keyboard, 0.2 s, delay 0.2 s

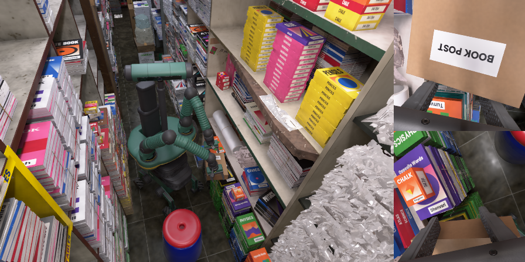R 198 1449 954, 27 96 1, -96 27 -9, 69. L 179 1451 1195, 25 97 3, -97 25 -5, 69. Base. Camera 2130, 2 71 71, 100 -3 0

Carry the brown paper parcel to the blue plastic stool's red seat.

R> a26 r4 s21 e4 L> a13 r4 s21 e4 x1
